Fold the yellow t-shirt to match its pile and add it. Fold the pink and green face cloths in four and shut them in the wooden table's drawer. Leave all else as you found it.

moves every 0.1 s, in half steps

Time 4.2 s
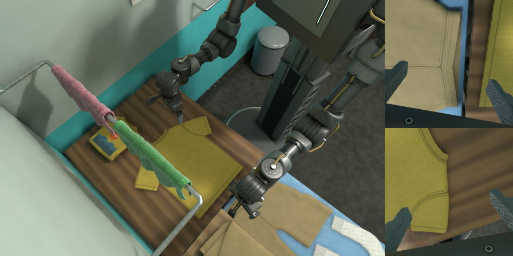C563 R476751397500600500442500582110e529703453 L543752298500600500442500582110e601703350

hold
R497498500 L500498500500498500500
R496496501 L500496497499494501500
R493494501499500501500 L500492494497488503500
R490492501 L502490493496484501500
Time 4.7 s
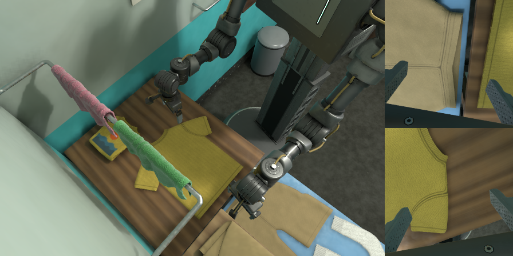C563 R475751397500600500442500582110e529703453 L543751297499600499439500579110e601703350

R486488502499498501500 L503486492496482501500
R481486503 L503484489494478503500
R477484502500498503500 L502482487494472503500
R476482500498500504500 L501480486493468504500
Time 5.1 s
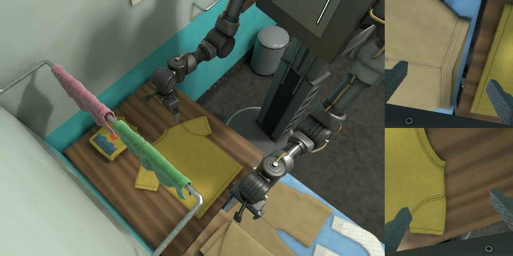C563 R472748398498600499441500581110e527702452 L544748295498600495426502568110e603704349

R474482501497500503500 L501476483493466504500
R474482504497498503500 L504476483493466504500
R474480504498498504500 L504476483491466505500
R473480503498498504500 L504478483491466502500
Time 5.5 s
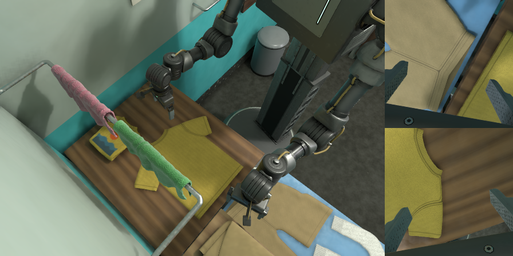C563 R466744398496600497441500581110e524701452 L544743292497599488412503547110e605703346

R473480503 L504476483491466502500
R474482501497498503500 L504476483493466504500
R474482501 L504478483493466504500
R473480503498498504500 L504476483491466505500
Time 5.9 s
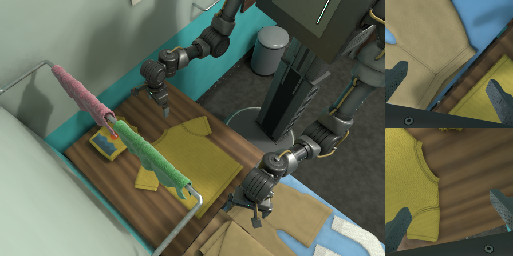C563 R460740399494600495440500580110e521699451 L545738288498598482403503523110e607702341

R473480503498498504500 L505476485491466505500
R476480503 L505478485493466504500
R474480501497500503500 L504476483493466504500
R473480503497498503500 L504476483493466504500
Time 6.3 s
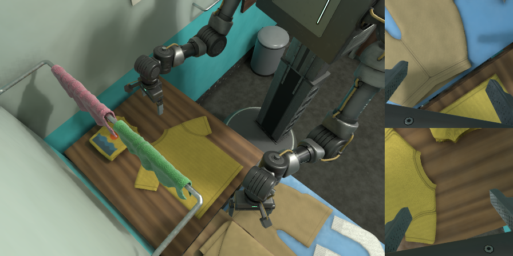C563 R455736399492599494439500579110e518697450 L546733284501597476400500497110e609700335

R473482503498498504500 L505476485493466504500
R473482503498498504500 L505476485491466502500
R473480503 L505476485491466502500
R474480504497498503500 L505476485493466504500
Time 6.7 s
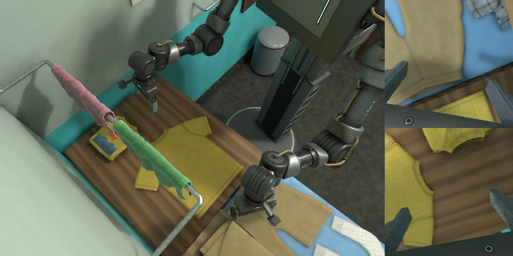C563 R449732400490599492438500578110e514695449 L547728281505595471404497472110e610696329

R476480503 L505476485493466504500
R474480501498498504500 L504474480491464505500
R476482500 L503472473493466507500
R477486499499500501500 L502470469491466508500
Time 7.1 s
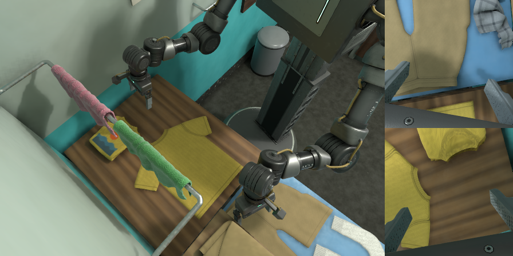C563 R444727401488599491437499578110e511693449 L549724281511594468412494452105e611693324

R480488496499500501500 L499472466492468510500
R485490495 L496472463492470510500
R488494495500498503500 L495474461492474510500
R489496494 L492476461494478511500
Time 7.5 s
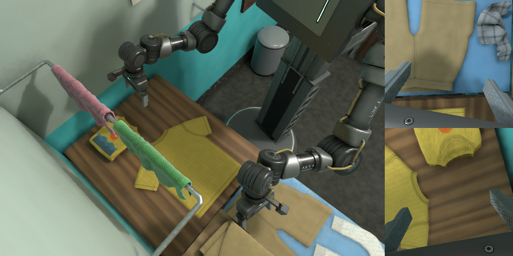C563 R440725402487599489436500577110e509692449 L550722280516593466420492441102e611690320

R493498493 L492478461
L491480463495486510500
hold
L489482461
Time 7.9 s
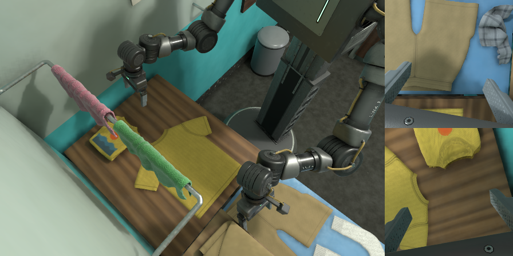C563 R440724402486598489436499577110e509691448 L550721280517593468422493438101e610690320

hold
hold
hold
R498504489
R498506486
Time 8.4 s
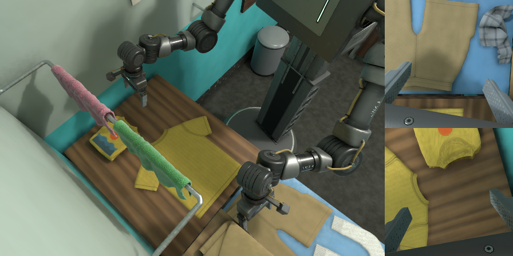C563 R440724401486598489436499577110e508691448 L550721280517593468422493438101e610690320

hold
hold
hold
hold
hold
hold
hold
hold
hold
hold
hold
hold
hold
hold
R498502491
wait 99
R503500492499500501500e505508509 L492490470491492511500
